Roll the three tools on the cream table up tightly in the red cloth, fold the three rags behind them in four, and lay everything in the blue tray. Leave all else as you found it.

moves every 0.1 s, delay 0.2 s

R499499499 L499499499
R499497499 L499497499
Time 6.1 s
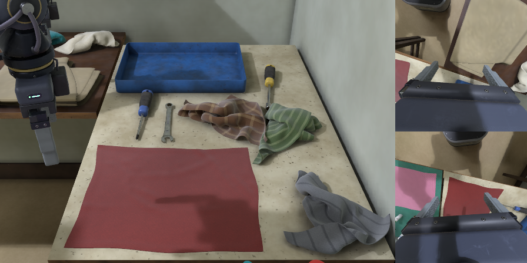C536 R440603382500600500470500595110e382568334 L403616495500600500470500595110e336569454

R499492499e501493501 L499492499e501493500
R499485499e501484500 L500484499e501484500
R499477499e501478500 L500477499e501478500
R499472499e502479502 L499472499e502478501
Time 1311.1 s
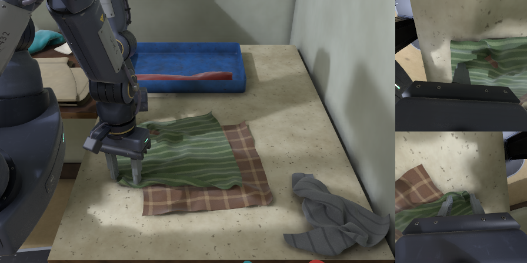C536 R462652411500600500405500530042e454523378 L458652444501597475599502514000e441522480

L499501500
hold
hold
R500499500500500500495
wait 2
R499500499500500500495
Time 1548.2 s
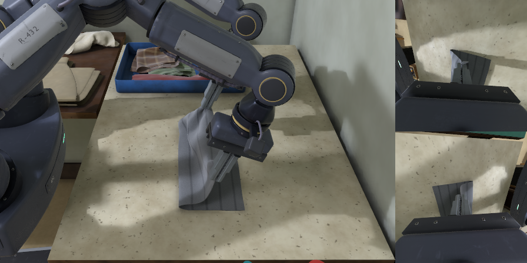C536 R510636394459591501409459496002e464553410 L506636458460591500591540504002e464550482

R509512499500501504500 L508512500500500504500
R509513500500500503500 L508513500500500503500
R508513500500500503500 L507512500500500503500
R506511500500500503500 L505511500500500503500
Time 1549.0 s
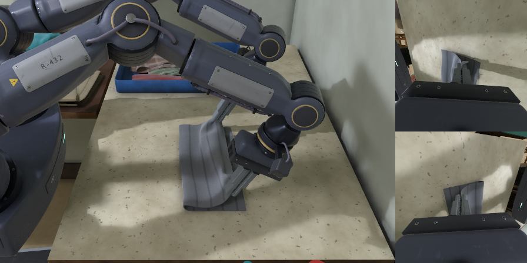C536 R518646394451587500413451497002e473567404 L513646458451587500587549504002e471566476

L499500500
hold
hold
R499500499 L499500499
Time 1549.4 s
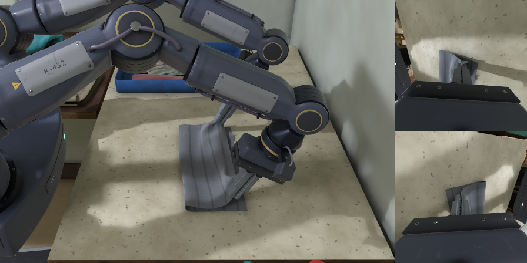C536 R518647394451587501413451497002e474568403 L513647458450587500587550504002e471567476

R500503500500500501500 L500503499500501501500
R501506500500500502500 L501506499
R502508500500500503500 L503507500501501502500
R503507499 L502506500501500502500
R501504500 L501504499
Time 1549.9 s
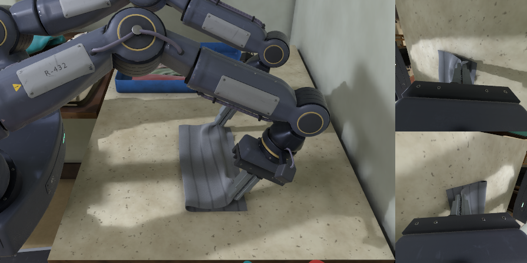C536 R519649394448586500414448497002e476571402 L514649458449586501586551503002e473570474

hold
R499499500
hold
R499499499500499500517 L499499500500500500518
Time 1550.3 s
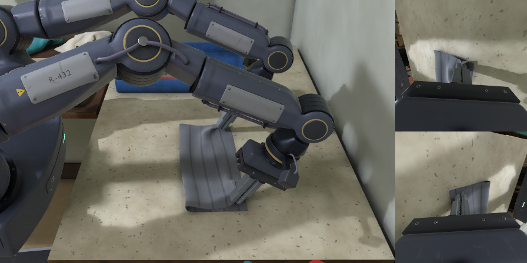C536 R519650395448585500415448497002e476572401 L515650458448585501585552504002e473573473

R499499499
R500499500 L499499500499500500500
hold
R500500500 L500499500
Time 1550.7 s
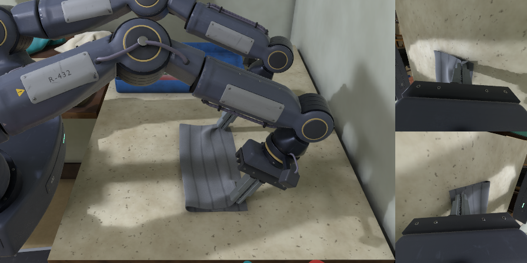C536 R520650394448585500415448496009e477573401 L515650458448585501585552503012e473573473

R500499499
R501499499 L500500500
R504499499 L504499500
R507499500 L508499500500500499500
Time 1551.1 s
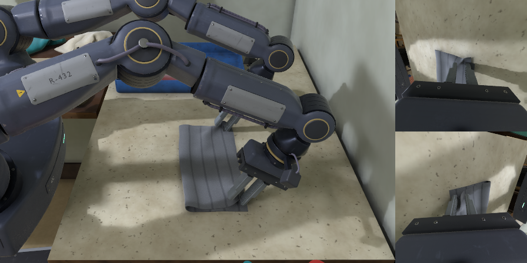C536 R520650394448585500415448496019e477573400 L516650458448585500585552503020e473574473

R509499500500500499500 L510499500
R508498500 L509499500500500498500
R508498500501500498500 L509498499
R508498500501500498500 L509497499500500498500
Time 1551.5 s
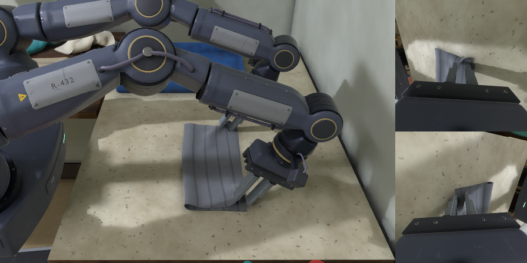C536 R524650394449586500414449496019e479576397 L520650458449586500586551503020e474579470

R507494500500500497500 L507494500500500497500
R505490500500500496500 L504490501500500496500
R504487500500500495500 L502487500500500496500
R504487500500500495500 L503487499500500495500
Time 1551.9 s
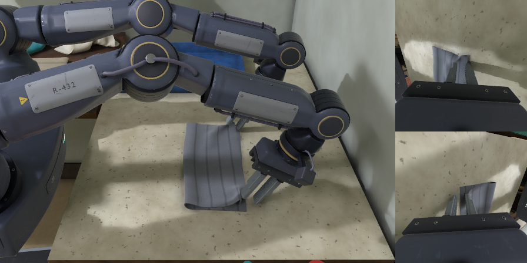C536 R527648394452588500412452496019e479576396 L523648458452588500588548503020e475580468

R505487499500500495500 L504487500500500495500
R504488499500500496500 L504487500500500495500
R502491500500500497500
L499496500
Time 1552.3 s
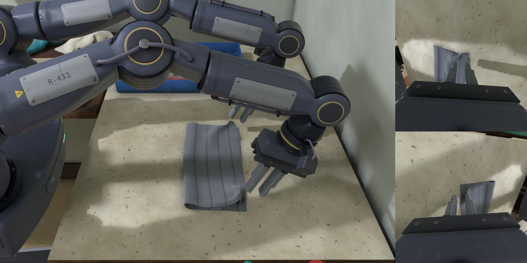C536 R530643394458591500409458496019e478571397 L525643458458591500591542503020e474574470

L498499500
hold
hold
hold
hold
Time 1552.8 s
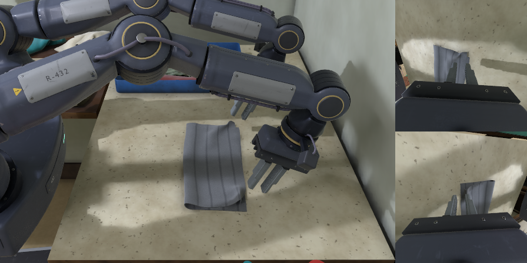C536 R530642394459591500409459496019e477570398 L526642458459591500591541503020e473573470

hold
L498499500
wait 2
R498498501500499499526 L497498501500499499526
R498496502501498498500 L497496503501497498500
R497493505501496496500 L496491505502495496500
R496490508502494495500 L496488507503493495500
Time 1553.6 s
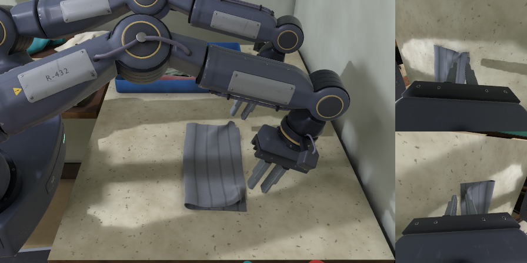C536 R530642395460592500409460495019e477569399 L525642459460592500592540505020e473570471

R495487511503492493500 L495485509503491493500
R495486511503491492500 L495484510503489492500
R495486511503491492500 L495482510503489492500
R496486512503490493500 L495482511504489492500
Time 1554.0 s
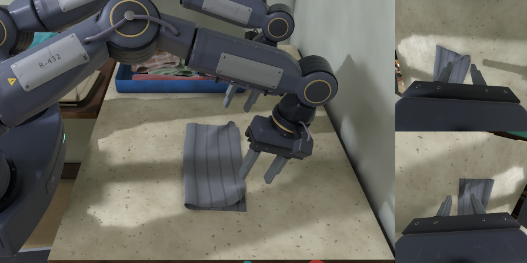C536 R528637399468595500406469484045e471561404 L524636462468595499593531517046e468558478

R495487513502490493500 L494483511503489493500e485477515
R494489514502490493500 L494485511503489494500
R494492517502489494500 L493487513502488494500
R493495518502488495500 L491489514501488495500
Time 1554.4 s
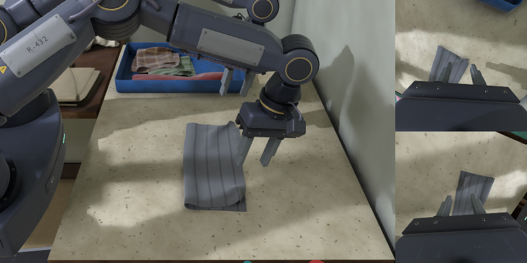C536 R527632404478598499407479470045e464553410 L522630467478598499592521534046e462547483

R492498520502487495500 L490491516501488496500
R491499522502486496500 L490492517501488496500
R491500522502486496500 L490492517500488496500
R492501521501486496500 L489492517500488497500
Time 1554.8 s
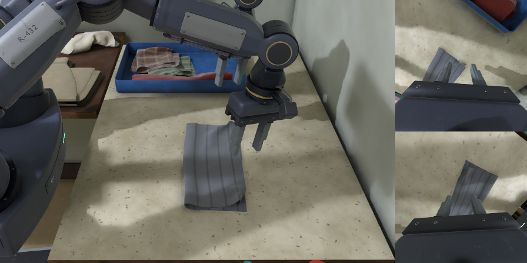C536 R524631413485599499413486452045e458550415 L519626473485599498586514549046e455540488

R491500522501486496500 L489492517500488497500
R491500521501487496500 L490492516500489497500
R491500522502486496500 L489492516500488496500
R492500522502486496500 L489492516501488496500
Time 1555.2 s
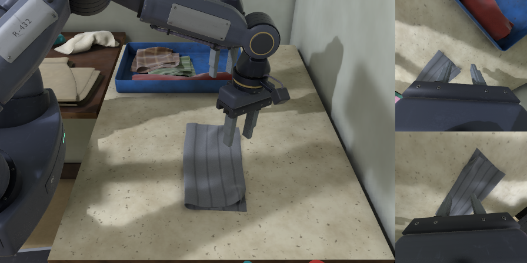C536 R521632422491600498424492436045e452548419 L515623481491599496577510563046e448534493

R492500522502486496500 L490492517501488496500
R492500521501487496500 L490492516500488497500
R491501521501486497500 L490493516500488497500
R491503521501486497500 L490493516500488497500
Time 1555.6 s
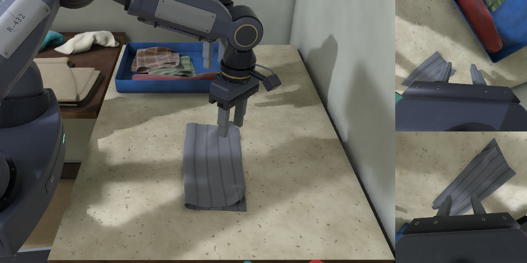C536 R518632431497600499438497422045e446546423 L511620488497600495565506576046e441529496

R492505521500487498500 L490494514500487498500
R493508520500487498500 L491495513499486499500
R493510520499486499500 L492496513499485499500
R494511519499487499500 L492497513499485499500
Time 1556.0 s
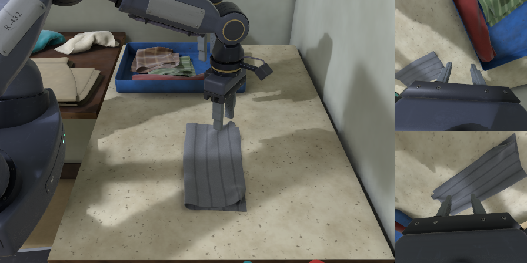C536 R515634440500600499454499411045e443547426 L507618494501600494550505587046e436525498

R494511520498487499500 L492496513499485500500
R493511519498487499500 L492496512499485500500
R493511519498487500500 L492497512499485500500
R493511519499486500500 L491497512499485499500
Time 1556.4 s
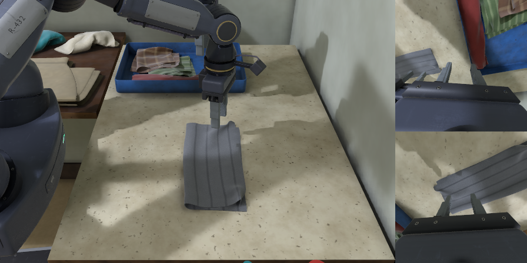C536 R513639449502600496472497404045e442552429 L504617500503600493530506595046e432524499

R494510517499488500500 L492497511499487500500
R495509515499490499500 L494497509499489500500
R497506510499493499500 L496497506499492500500
R497503506500495500500 L497498504500495499500
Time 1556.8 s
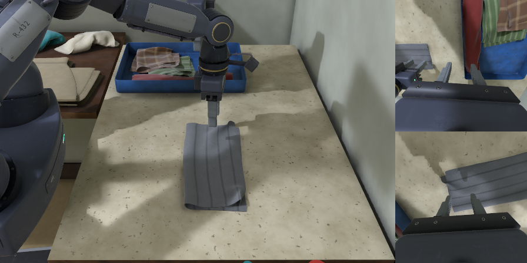C536 R510644456503600494489494401045e441556432 L501616505505600492512508599046e429522500

R498501503 L498499501500497500500
hold
L499499499
hold
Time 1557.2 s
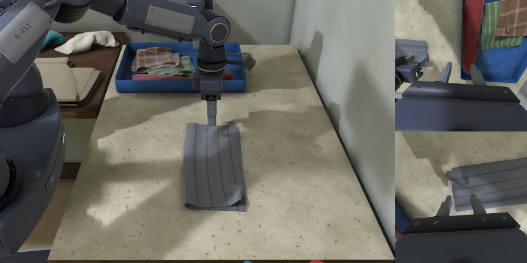C536 R510645458503600494493494400045e441557433 L501616506505600492507508599046e428522500

hold
hold
L500499498
hold
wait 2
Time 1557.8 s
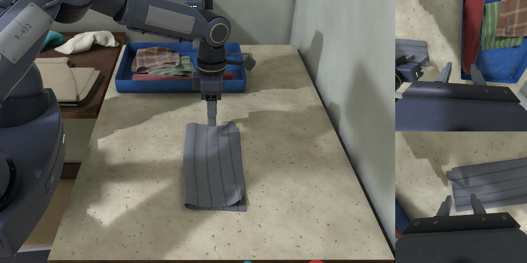C536 R510645458503600494493494400045e441557433 L501616506505600492507508599046e429522500

R500503499
R501508499500500501500
R502511499
R502511499500500501500
R501510500500499501500
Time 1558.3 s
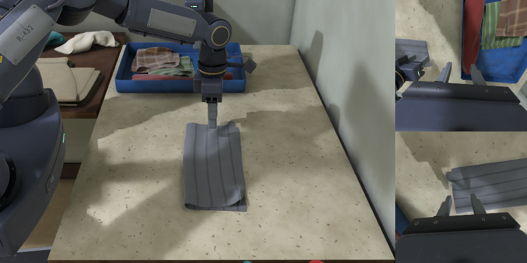C536 R511648458502600494493494400045e443560433 L501616506505600492507508599046e429522500

R501510499
R500506499500500501500
R500502499
hold
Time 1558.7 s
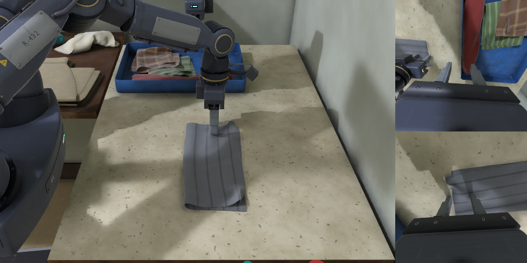C536 R511652458500600494493494400045e445563433 L501616506505600492507508599046e429522500

R499499499
R499499499
R499500499
R499501499
R499501499
R499501499
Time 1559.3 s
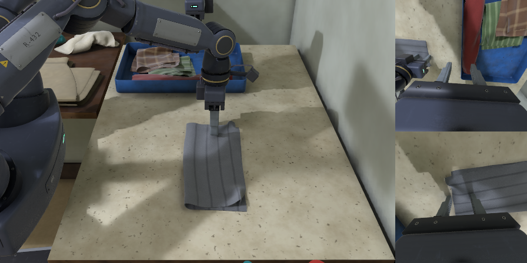C536 R511652458500600494493494400045e445563433 L501616506505600492507508599046e429522500

hold
R499501499
hold
R500500499
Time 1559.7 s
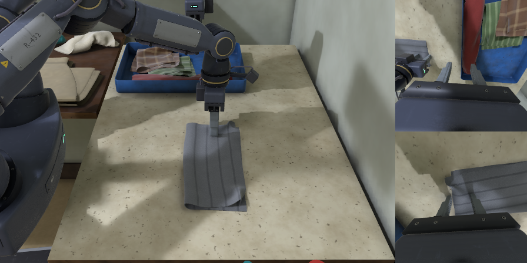C536 R511653458500600494493494400045e445563433 L501616506505600492507508599046e429522500

hold
hold
R500501499500500499493
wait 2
R499501498499500500493
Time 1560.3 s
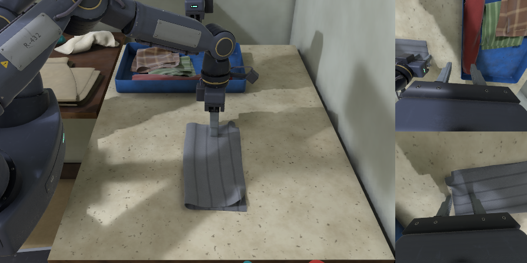C536 R511653458501600494494494400041e445563433 L501616506505600492507508599046e429522500

R499501498499500500493
hold
R499502498500500500497
hold
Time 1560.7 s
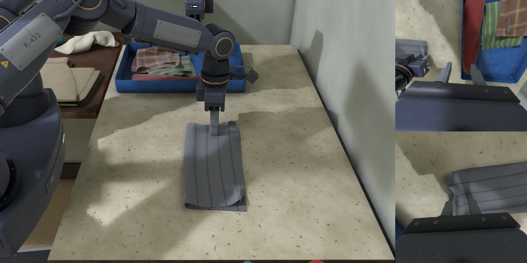C536 R511653458500600494494494400031e445564433 L501616506505600492507508599046e429522500

hold
R499501498
hold
hold
R499501498500501500493
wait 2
R499502499499500500493
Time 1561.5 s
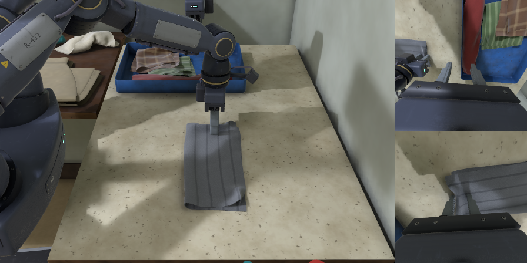C536 R511653458500600494493494400027e445563433 L501616506505600492507508599046e429522500

R499502499
R499502499500500500494
hold
R499501499501500500497
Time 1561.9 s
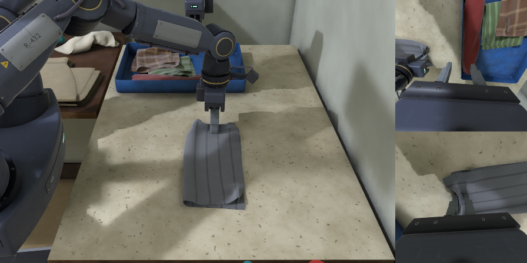C536 R511653458500600493493493400010e445564433 L501616506505600492507508599046e429522500

hold
R498502499500500500497
hold
hold
